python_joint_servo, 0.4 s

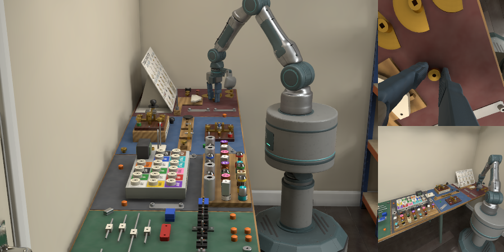R joints 50 33 112 0 35 -85, 358 -385 776, 0 0 -100, -59 81 0, 29. Torso joints 63. Base. Camera 842 2542 1626, -11 -94 -32, -99 12 -1
arm.servo_j([0.865, 0.573, 1.953, -0.001, 0.611, -1.492])
arm.gripper.move(0.029)
torso.move(0.063)
base.move(0.000, 0.000, 0.000)

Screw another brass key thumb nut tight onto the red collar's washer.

arm.servo_j([0.868, 0.571, 1.955, 0.009, 0.604, -1.504])
arm.gripper.move(0.018)
